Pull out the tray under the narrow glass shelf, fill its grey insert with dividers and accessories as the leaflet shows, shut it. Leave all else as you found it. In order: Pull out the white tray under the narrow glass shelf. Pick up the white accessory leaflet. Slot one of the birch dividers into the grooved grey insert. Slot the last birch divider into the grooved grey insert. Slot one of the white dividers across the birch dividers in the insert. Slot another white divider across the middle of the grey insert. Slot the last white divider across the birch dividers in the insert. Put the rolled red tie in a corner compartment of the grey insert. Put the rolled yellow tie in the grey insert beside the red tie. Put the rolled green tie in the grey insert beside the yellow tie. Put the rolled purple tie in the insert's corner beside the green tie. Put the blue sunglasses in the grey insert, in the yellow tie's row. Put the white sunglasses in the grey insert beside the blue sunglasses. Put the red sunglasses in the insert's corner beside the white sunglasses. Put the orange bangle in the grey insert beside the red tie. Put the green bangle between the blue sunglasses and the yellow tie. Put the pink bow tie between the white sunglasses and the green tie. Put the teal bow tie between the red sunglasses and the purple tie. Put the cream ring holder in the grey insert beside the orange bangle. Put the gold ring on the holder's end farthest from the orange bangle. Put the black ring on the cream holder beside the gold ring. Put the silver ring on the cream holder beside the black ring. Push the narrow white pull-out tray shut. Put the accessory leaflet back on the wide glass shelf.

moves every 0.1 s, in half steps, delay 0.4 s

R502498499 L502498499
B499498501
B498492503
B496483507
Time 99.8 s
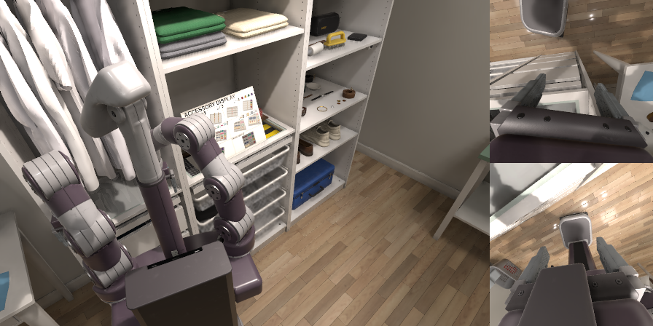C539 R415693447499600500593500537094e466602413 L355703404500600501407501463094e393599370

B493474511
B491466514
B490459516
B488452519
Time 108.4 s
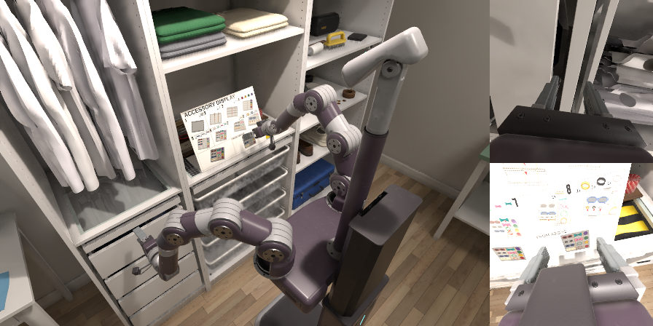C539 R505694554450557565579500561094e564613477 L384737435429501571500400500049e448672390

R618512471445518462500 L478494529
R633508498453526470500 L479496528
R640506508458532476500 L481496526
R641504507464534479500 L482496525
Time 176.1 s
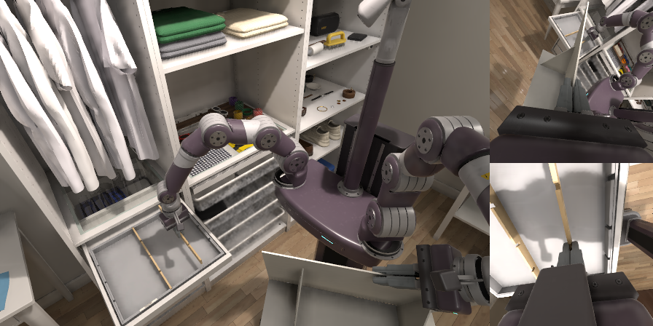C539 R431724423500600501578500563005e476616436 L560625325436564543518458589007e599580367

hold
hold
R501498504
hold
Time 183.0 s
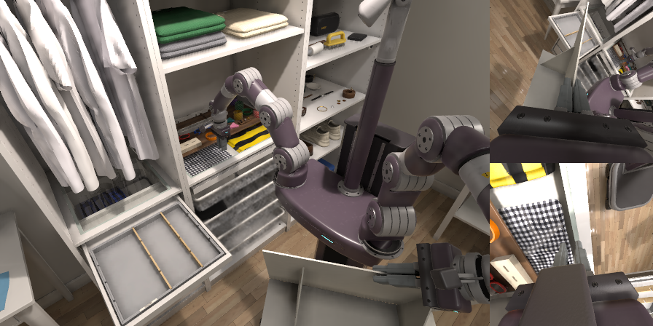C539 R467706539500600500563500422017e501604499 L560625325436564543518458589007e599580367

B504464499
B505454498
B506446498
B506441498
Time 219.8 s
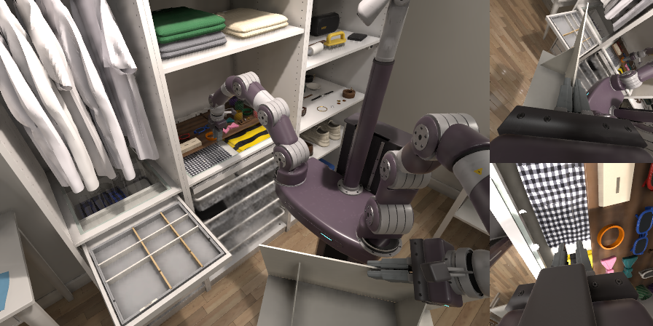C539 R459706561490599511438485577020e500611508 L558625328437564544519458589007e598580368

hold
hold
R501498497
hold
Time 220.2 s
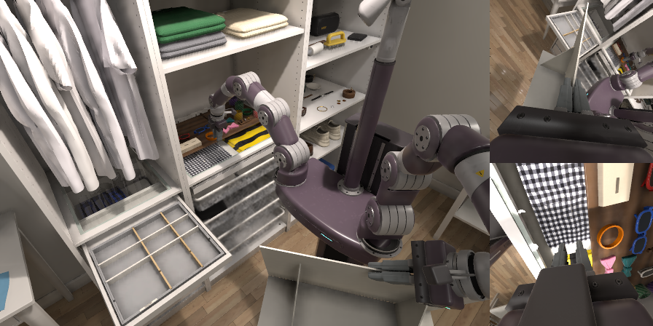C539 R459705561490599512438484577020e500611508 L558625327437564544520458589007e598580368

hold
B500498500
B499491500
B497480500
B496469501
B495460501
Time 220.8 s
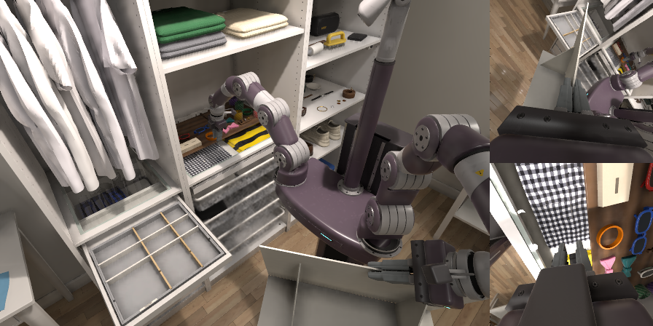C539 R458706561490599512438484577020e500612508 L558625327437564544519458589007e598580368

B494452501
B494445501
B493440501
B492437501
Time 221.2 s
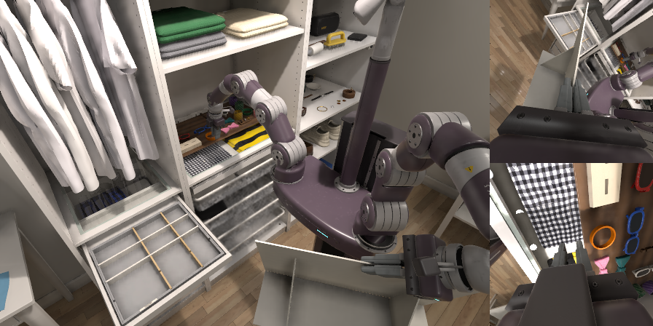C539 R455705567489599513438483577020e496612515 L555625332436563544520458589007e594580375

B492436501
B493436501
B493438501
B493443501
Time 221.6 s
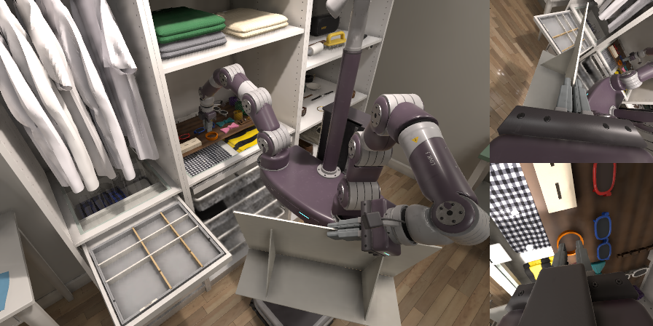C539 R442705587490599512438484577020e483612534 L543625353436563544519458589007e582580395

B494449501
B495456501
B495464500
B496474500
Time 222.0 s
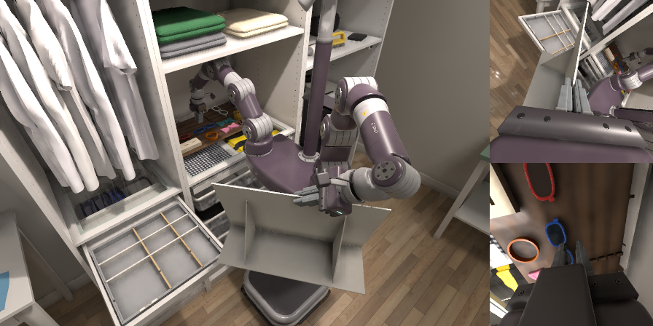C539 R424706613490599512438484576020e465612562 L526625380436564543519458589007e564580423

B498484500
hold
hold
hold
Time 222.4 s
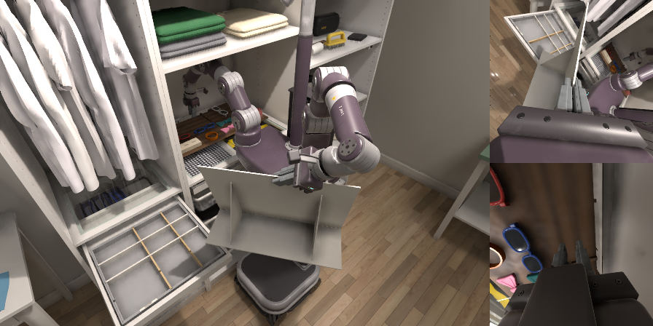C539 R415706628490599512437484576020e457611575 L517625395436564543519458589007e556580436

hold
hold
hold
hold
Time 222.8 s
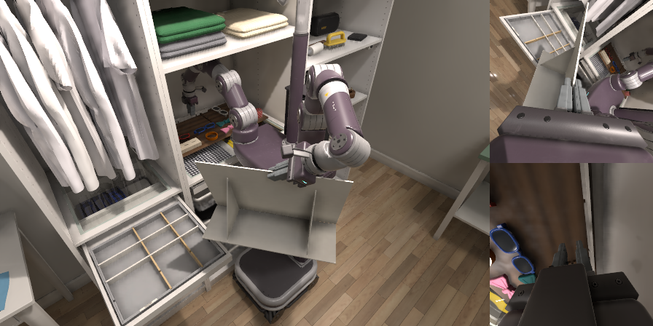C539 R414706630490599512437484576020e456611577 L516625396436564543519458589007e555580438

hold
hold
hold
hold
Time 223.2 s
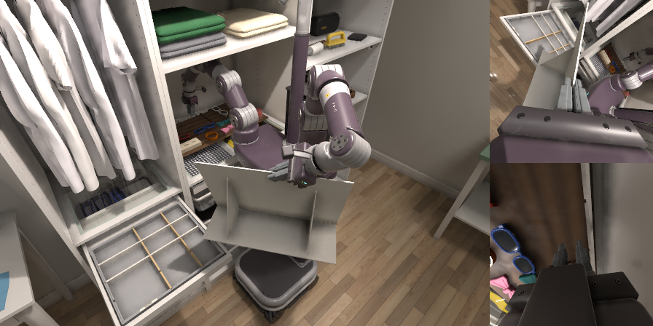C539 R413706630490599512437484576020e455612577 L516625397436564543519458589007e555580438

hold
hold
hold
hold
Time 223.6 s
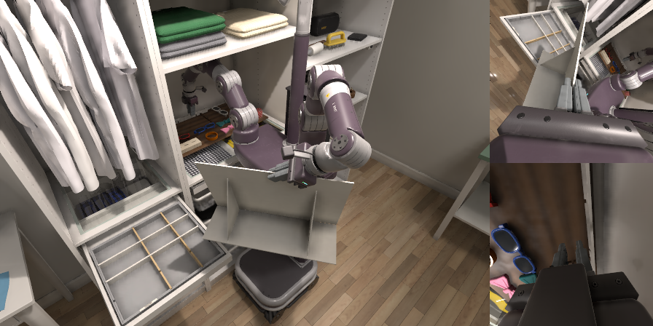C539 R414705629490599512437484576020e455612577 L516625396436564543519458589007e555580438

R476510523503500501500
R451524543503500503500
R449536544503500503500
R460538534
R479540519
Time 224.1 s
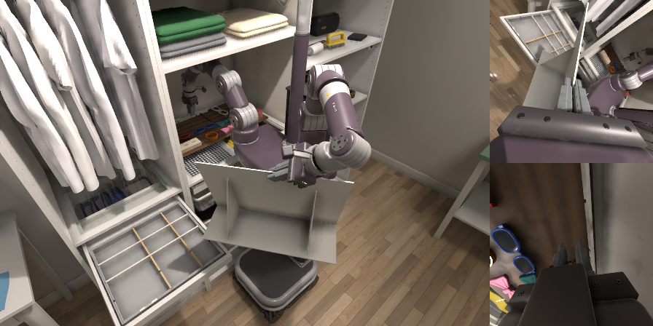C539 R414706630490599512437484576020e455612577 L516625396436564543519458589007e555580438

R494536506503500501500
R502522499
hold
hold
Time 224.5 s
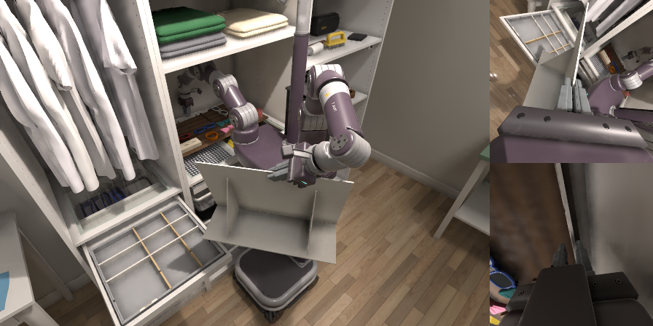C539 R403713639489598514438482576020e449627583 L515625397436564543519458589007e555580438

R500498500
R500498500500500500480
hold
hold
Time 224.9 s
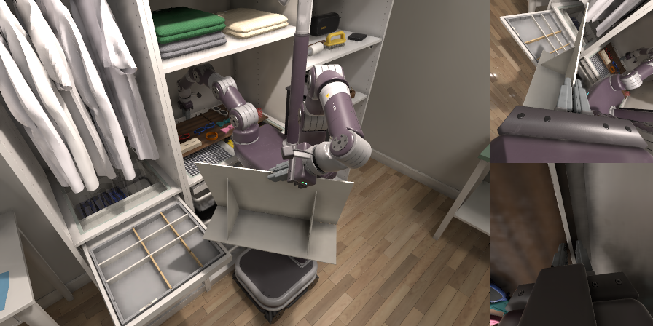C539 R403718639488598514438481576020e448628584 L516625396436564543519458589007e555580438

hold
hold
hold
R500474500
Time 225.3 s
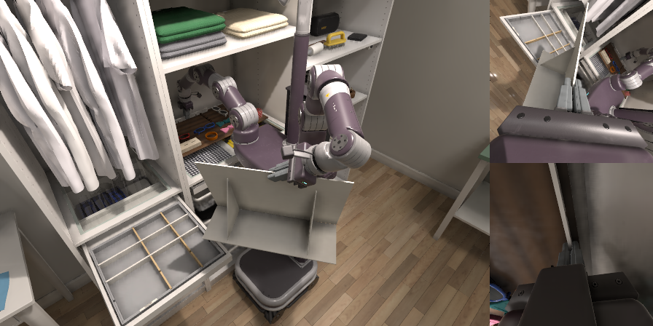C539 R403718639489598514438482576005e448629584 L516625396436564543519458589007e555580438

R501448497
R509430489
R520432477
R515454482500500500500
R508482491
hold
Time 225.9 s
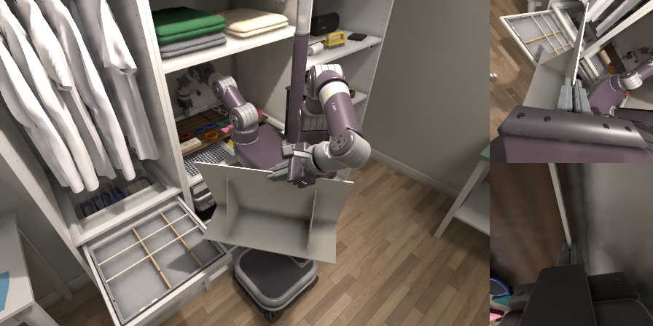C539 R403711639488598515438481576005e450622582 L516625397436564543519458589007e555580438

hold
R500498500
R502496499 B500506500
B501516500
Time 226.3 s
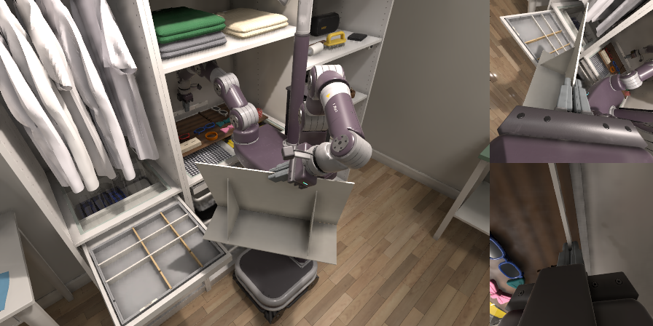C539 R406703636488598515438481576005e452617579 L516625396436563543519458589007e555580438

B502527499
B503537499
B503547499
B504555499
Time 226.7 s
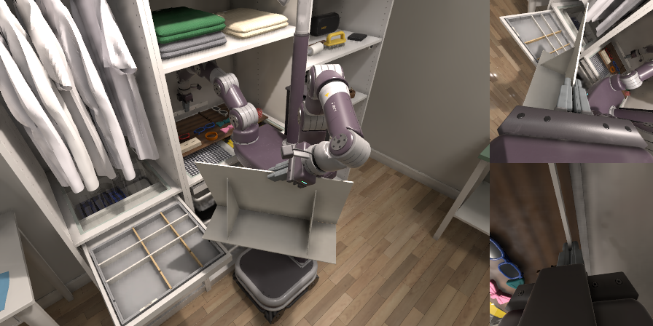C539 R406704636488598514438481576005e454617577 L516625396436564543519458589007e557580435

B504561499
B504565498
B505567498
B505566499
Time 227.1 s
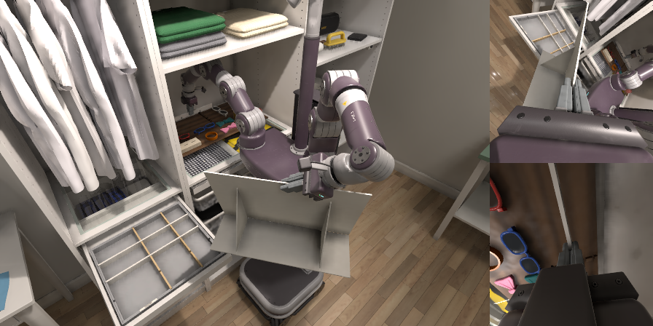C539 R415703624488598515438481576005e461616566 L525625383436564543519458589007e564580424

B504564499
B504561498
B504556498
B503548499
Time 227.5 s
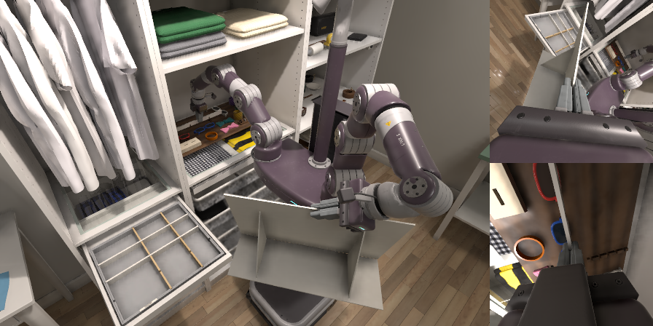C539 R432703602488598515438481576005e477617544 L540625361436564544519458589007e579580402

B503538500
B502527500
B501516499
hold
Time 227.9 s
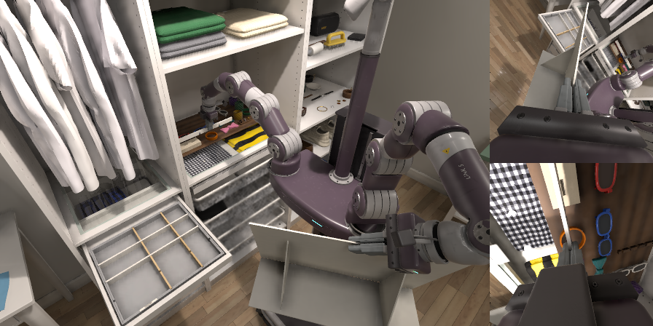C539 R449703578488598515439481577005e496617519 L557625337437563544520458589007e597580377

hold
hold
hold
hold
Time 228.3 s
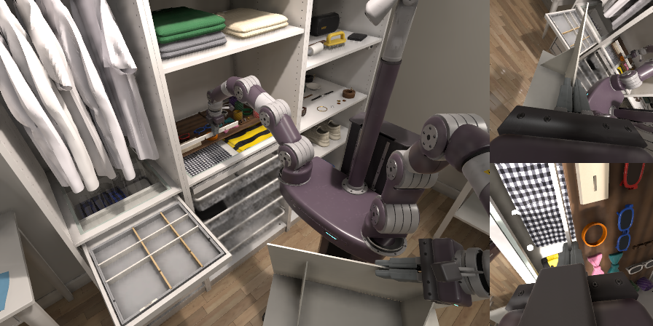C539 R455703570488598515439480577005e500617513 L562625328437563544520458588007e601580370

R537496454500500500500
R572498412497500499500
R587498395497500497500
R586500393494500496500
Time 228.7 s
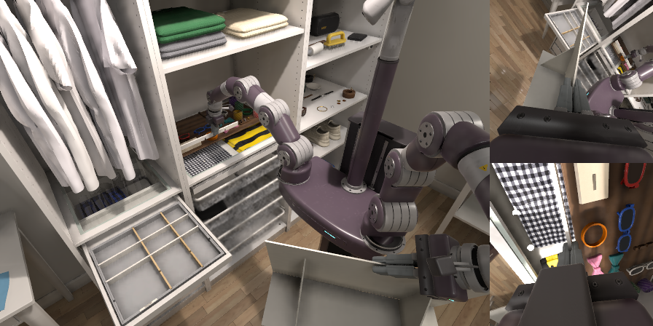C539 R455704571488598515439481577005e500617513 L561625330437564544520458589007e601580370

R584502391
R579502391494500496500
R569502386494500496500
R556504380494500496500
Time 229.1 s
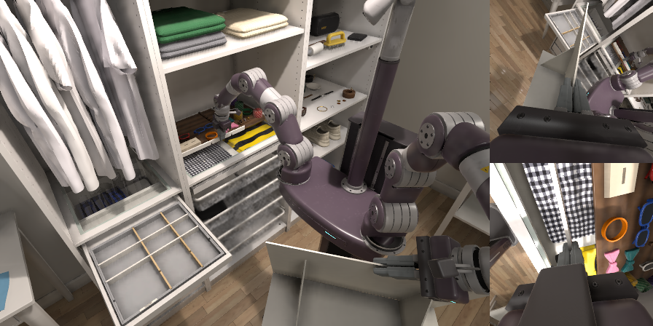C539 R466704556488598515439481577005e507605505 L562625329437564544520458589007e601580370

R537506373494498496500
R517508370
R494510369495500497500
R475510371492500496500
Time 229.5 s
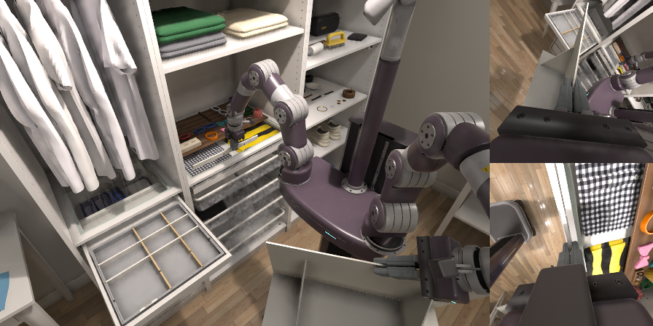C539 R482705533490599513439484577005e516594492 L562625329437564544520458589007e601580370

R458510377
R447512381493500498500
R441512381
R437512382494500500500
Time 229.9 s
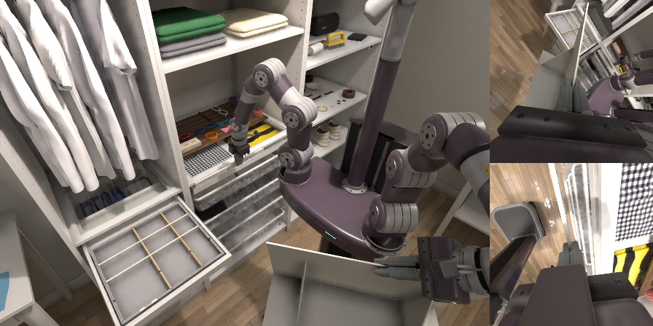C539 R486707502493599511438487578005e518590475 L562625329437563544520458589007e601580370

R437512384494498500500
R435514383493498498500
R435514383493500498500
R437516384
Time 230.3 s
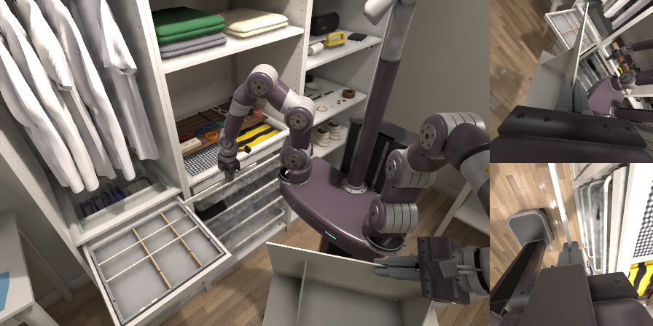C539 R476709480495599509438490578005e512591467 L562625329437564544520458589007e601580370

R436516386494500500500
R436516386
R436516386494500500500
R436518386494500500500
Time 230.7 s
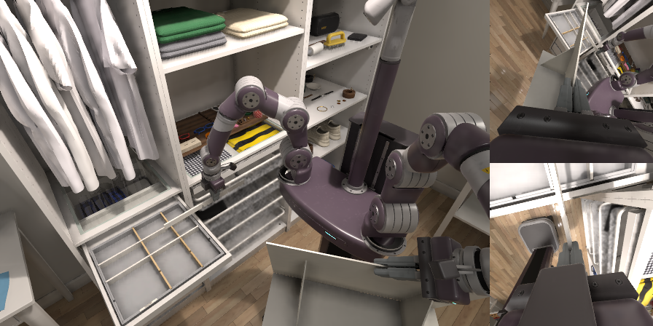C539 R462712455497600506438493578005e502596456 L562625329437564544520458589007e601580370

R436520385
R436520386496500499500
R442520397494500500500
R450520414494500500500
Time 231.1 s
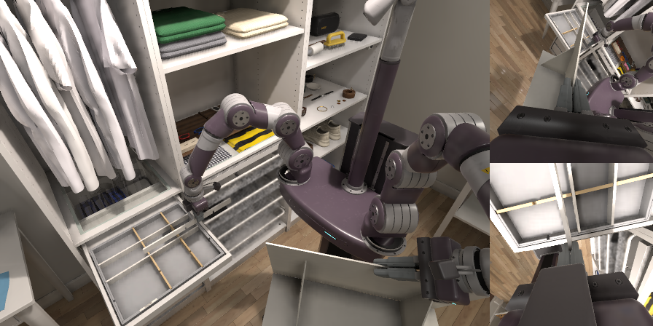C539 R448715431498600504438496578005e492605443 L562625329437564544520458589007e601580370

R468524443
R485524474
R496514493
hold
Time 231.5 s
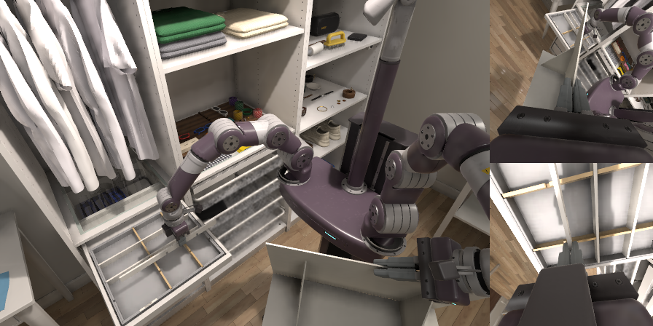C539 R433720405500600501438499578005e482622428 L562625328437563544520458589007e601580370

hold
hold
hold
hold
